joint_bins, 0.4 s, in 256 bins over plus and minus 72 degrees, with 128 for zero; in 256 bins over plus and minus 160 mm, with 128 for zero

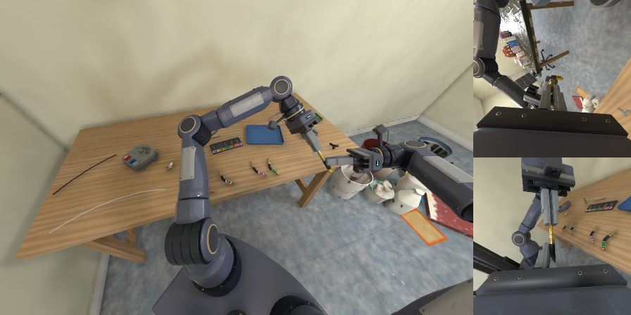R joints 10 50 25 66 35 95 -73, 489 -22 250, -48 85 -22, 78 30 -56, 12. L joints 32 60 91 77 -33 80 -168, 492 34 281, -14 -79 -60, 52 45 -72, 5. Torso joints 444. Camera 38 44 655, 54 37 -76, 56 -83 0

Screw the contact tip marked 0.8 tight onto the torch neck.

128 128 128 128 128 128 128 0 128 128 128 128 128 128 128 104 128
